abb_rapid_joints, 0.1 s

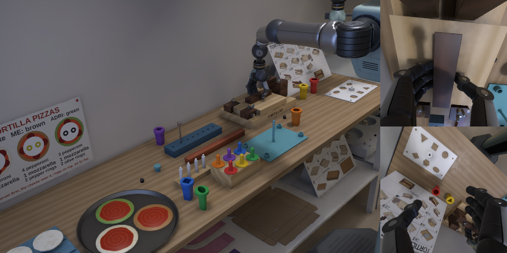R joints 136 57 -131 113 -80 21 10, 473 -354 320, 0 0 -100, -64 77 0, 90, tips 0 -54 145, 23 53 146, 0 53 146, -23 53 147. L joints 87 -3 -115 44 -68 14 141, 650 26 94, 3 0 -100, -100 1 -3, 34, tips 0 27 144, 23 -25 146, 0 -25 146, -23 -25 146. Torso joints 870. Base. Camera -580 1503 949, 68 -56 -47, -66 -74 -8
T_ROB_R: MoveAbsJ [135.7,56.7,-130.6,113.2,-80.4,20.7,9.6], vmax, fine, tool0;
T_ROB_R: g_MoveTo 90.1;
T_ROB_R: Set_thumb [0.0,-54.3,144.9];
T_ROB_R: Set_index [23.0,52.6,146.5];
T_ROB_R: Set_middle [0.0,53.5,146.2];
T_ROB_R: Set_ring [-23.0,52.8,146.7];
T_ROB_L: MoveAbsJ [86.6,-3.2,-115.1,44.5,-68.2,13.6,140.9], vmax, fine, tool0;
T_ROB_L: g_MoveTo 33.9;
T_ROB_L: Set_thumb [0.0,26.9,144.4];
T_ROB_L: Set_index [23.0,-24.6,146.3];
T_ROB_L: Set_middle [0.0,-24.8,146.3];
T_ROB_L: Set_ring [-23.0,-25.0,146.2];
Set_torso [869.5];
Set_base [0.0,0.0,0.0];

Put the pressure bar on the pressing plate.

T_ROB_R: MoveAbsJ [135.6,56.7,-130.6,113.1,-80.4,20.7,9.5], vmax, fine, tool0;
T_ROB_R: Set_thumb [0.0,-54.1,144.7];
T_ROB_R: Set_index [23.0,53.4,146.5];
T_ROB_R: Set_middle [0.0,53.6,146.3];
T_ROB_R: Set_ring [-23.0,52.5,146.6];
T_ROB_L: MoveAbsJ [86.4,-3.7,-115.3,43.4,-68.2,14.0,140.7], vmax, fine, tool0;
T_ROB_L: g_MoveTo 19.4;
T_ROB_L: Set_thumb [0.0,1.6,135.3];
T_ROB_L: Set_index [23.0,-10.5,142.1];
T_ROB_L: Set_middle [0.0,-10.1,141.6];
T_ROB_L: Set_ring [-23.0,-11.9,142.5];
Set_base [-0.1,-0.1,0.0];
